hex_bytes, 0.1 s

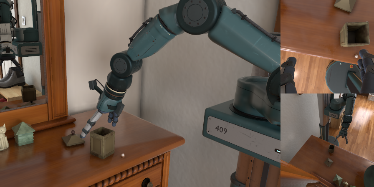R -108 345 784, -35 91 24, 57 0 82, 106, tips 0 -62 122, 10 61 123, -10 61 123. Camera 484, 1 29 96, 100 -4 0

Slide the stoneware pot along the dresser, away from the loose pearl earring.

81E8CB85F8068158022C0800800800800800800800800800
